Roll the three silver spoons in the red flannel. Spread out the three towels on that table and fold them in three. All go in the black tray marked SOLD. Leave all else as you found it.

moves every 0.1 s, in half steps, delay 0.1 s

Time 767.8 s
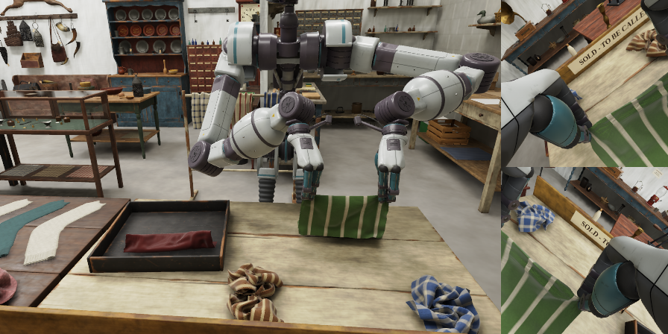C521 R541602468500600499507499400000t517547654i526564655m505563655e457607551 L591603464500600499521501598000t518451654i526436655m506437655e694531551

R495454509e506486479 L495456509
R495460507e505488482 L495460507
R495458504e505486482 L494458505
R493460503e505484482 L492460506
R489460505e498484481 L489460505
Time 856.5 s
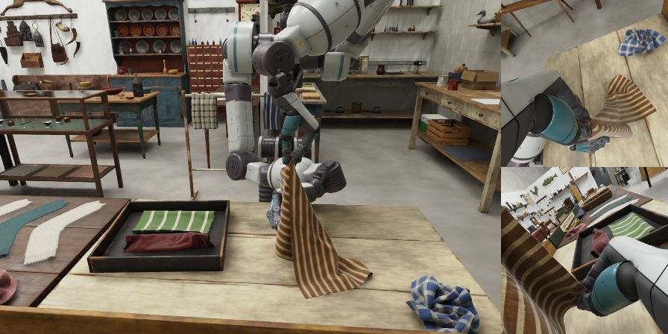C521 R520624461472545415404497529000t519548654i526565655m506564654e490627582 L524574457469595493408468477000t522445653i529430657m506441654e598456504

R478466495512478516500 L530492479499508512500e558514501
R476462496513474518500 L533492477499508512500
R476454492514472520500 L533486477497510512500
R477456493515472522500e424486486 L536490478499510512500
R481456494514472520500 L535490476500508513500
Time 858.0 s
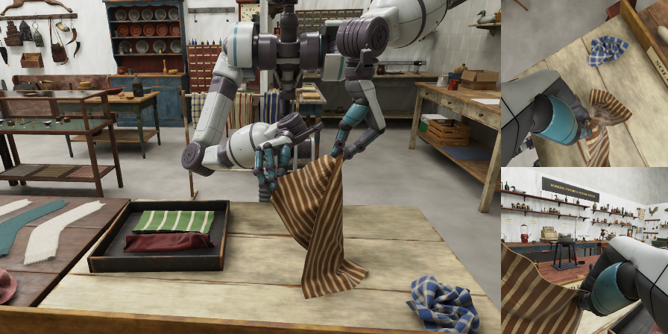C521 R515589451500570429426452453000t519548654i526564655m506564654e448612563 L551562437442581500419442498000t522445653i529429657m506441654e640467511

R511444468513474518500e477454449 L538480473499504507500
R510448471512476516500e481456451 L534480474499506507500
R509450473511478514500e486458453 L529480477498506505500
R511450472511480513500e490456456 L529478477498504505500
R511452472511480513500 L527478478500502504500
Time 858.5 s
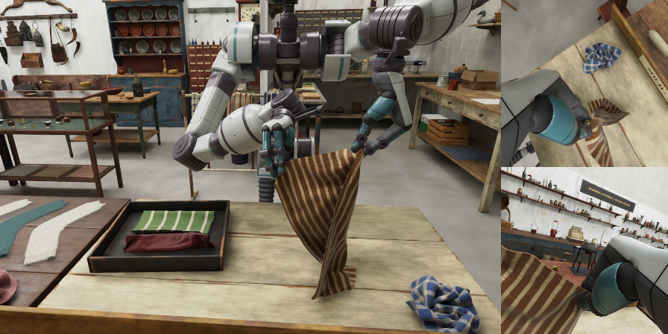C521 R518575443502579439447449432000t519548654i526564655m506564654e443600549 L560557430437577503423437502000t522445653i529429657m506441654e648472513

R511452472511480513500 L525480479500502504500
R510454471511482513500 L523480480500502504500
R512452470508482512500 L525478479499502503500
R514452469508482512500e500452458 L525476479499504503500
R515452471510482511500e500450458 L523476480500502504500
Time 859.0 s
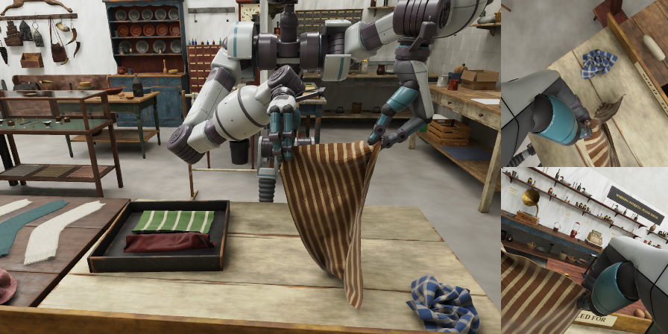C521 R521561435502585448469451419000t519548654i526564655m506564654e443588537 L568550424434575505425434504000t522445653i529429657m506441654e651473514

R515452471510484511500e505450460 L522476481500502504500
R515456471507484510500e507454463 L522476481499502503500
R513456472507484510500e506454466 L520478481499502503500
R511460472507486510500 L518480482499502503500
R511458472506486508500 L518476482499502503500
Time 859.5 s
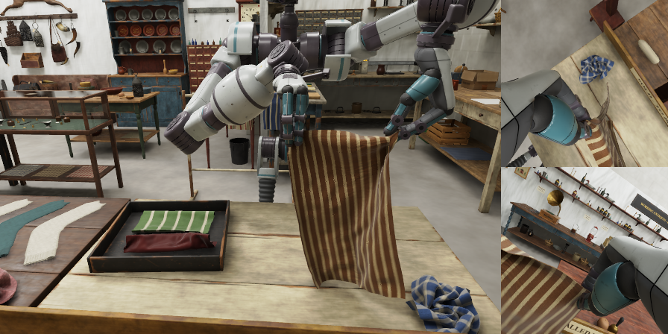C521 R525549427499590455486456411000t519548654i526564655m506564654e444574527 L574544418432573506428431506000t522445653i529429657m506441654e652473514

R512464474506488508500 L517480485
R513464476506488508500 L515482486499502503500
R512468479505488506500 L514482487
R508472480505490506500 L514484487
R506476484504492505500 L510488488501502502500
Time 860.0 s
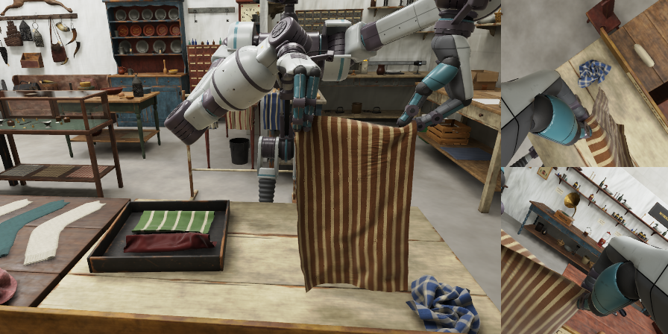C521 R528540421497592460498460408000t519548654i526564655m506564654e447564519 L578539415430571507429430507000t522445653i529429657m506441654e652473514

R506478488502494504500 L509490491
R504490494502496504500 L505494496
hold
hold
hold
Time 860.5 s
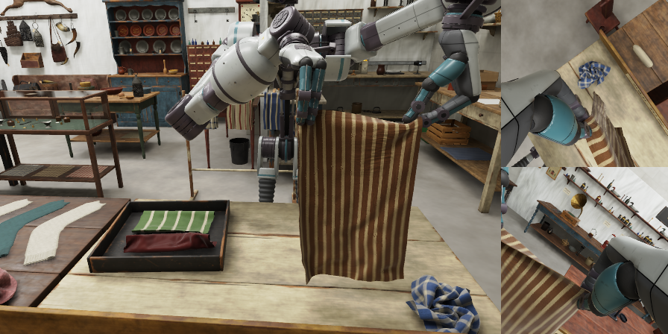C521 R529536419496593463504463407000t519548654i526564655m506564654e449559516 L579537413430571508430429507000t522445653i529429657m506441654e651474514

hold
hold
hold
hold
hold
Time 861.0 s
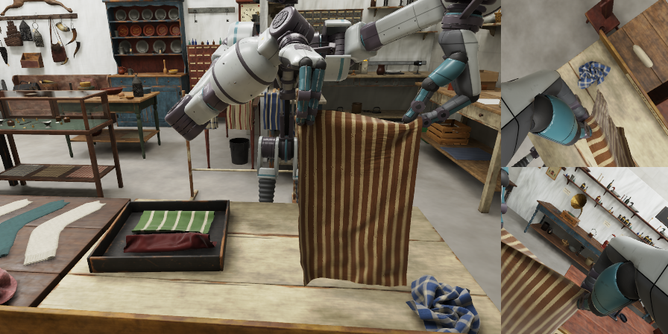C521 R529536419496593463504463407000t519548654i526564655m506564654e449559516 L579537413430571508430429507000t522445653i529429657m506441654e651474514

hold
hold
hold
hold
hold
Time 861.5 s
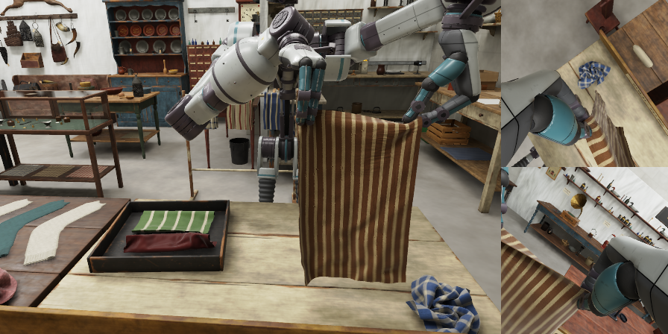C521 R529536419496593463504463407000t519548654i526564655m506564654e449559516 L579537413430571508430429507000t522445653i529429657m506441654e651474514

hold
hold
hold
hold
hold
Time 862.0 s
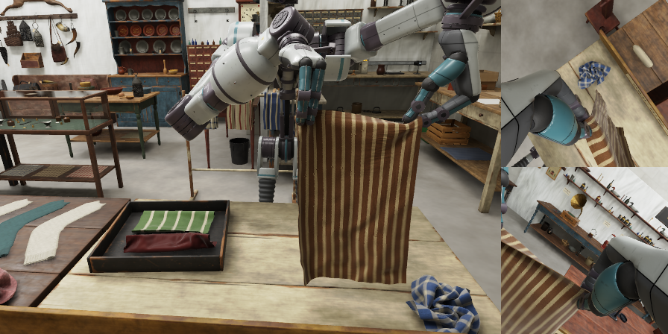C521 R529536419496593463504463407000t519548654i526564655m506564654e449559516 L579537413430571508430429507000t522445653i529429657m506441654e651474514

hold
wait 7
R495514503 L497514504
R488528508e482516513 L493528508
R485542510e476524519 L489540510e506508499
R484542512e477526520 L487542511e507506501
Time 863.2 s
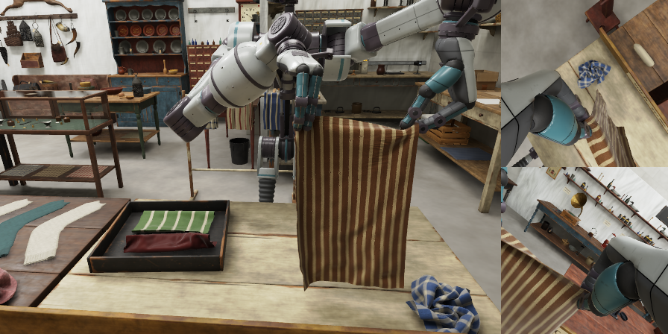C521 R527540420495593463504463407000t519548654i526564655m506564654e447561518 L578541414430571508430429507000t522445653i529430657m506441654e652475513

R485546514e478530524 L491544513
R490544516e483530524 L495544518
R497544521e486528522 L499542521
R502542528e488528521 L503542525
R504540531e488528521 L505540533
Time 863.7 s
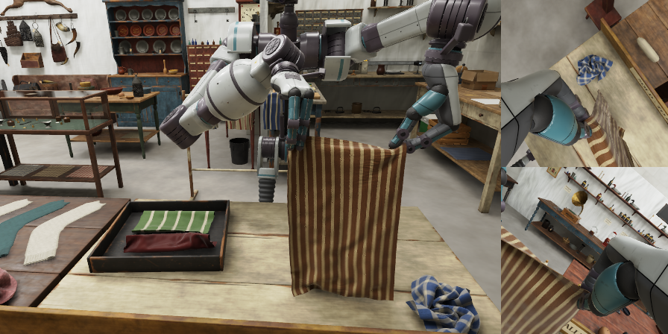C521 R525552425496593462504463407000t519548654i526564655m506564654e442568524 L576553418430571508430429507000t522445653i529430657m506441654e654477514

R505538538e488528521 L505538538
R503538543e487528524 L505538542
R502538546e486530527 L505538547
R503538547e486528527 L505538547
R506544548e487530528 L505544547
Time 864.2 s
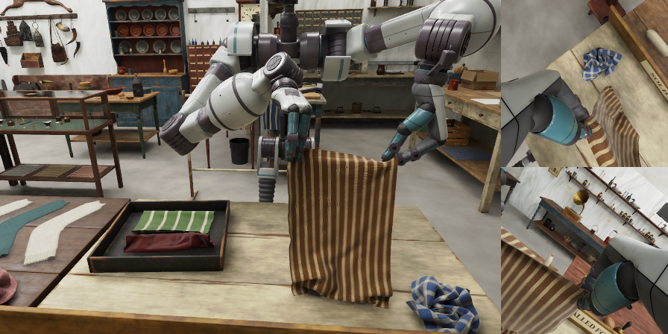C521 R526561434496592462504462408000t519548654i526564655m506564654e439576530 L578562428430571507430429507000t522445653i529430657m506441654e662480519

R505546547e488530530 L507546546
R505546547e488530530 L505546547e534530519
R504548549e487532533 L507550550e538544519
R505552551e488532535 L507552552
R506550553e489530537 L505548551
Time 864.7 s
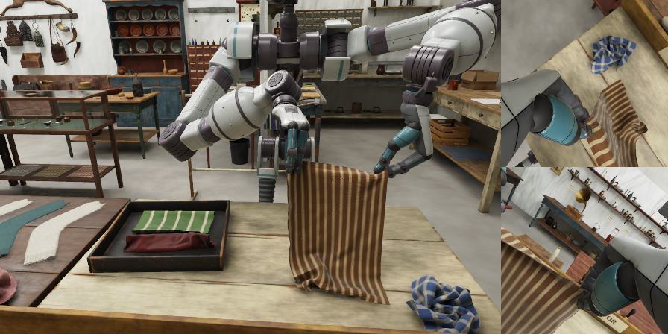C521 R527576449496593462504462407000t519548654i526564655m506564654e435585539 L579577443430571508429430507000t522445653i529430657m506441654e670487524

R504552554e488530539 L506552553
R505556556e488532539 L505556556
R505554556e488532539 L505556556
R507554555e489530541 L507554555e531544523
R506552553e490528543 L508552554e532550525
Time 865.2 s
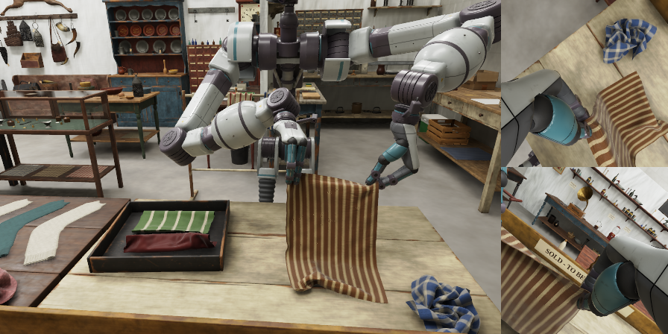C521 R529590464496593462504462407000t519548654i526564655m506564654e432594550 L581591458430571508430429507000t522445653i529430657m506441654e677492529

R506552553e490526543 L508552554
R506552553e490526543 L506552553
R503552552e491524540 L505550551
R502550550e491524540 L503546547e519532520
R503546547e492522539 L505546547e522542523
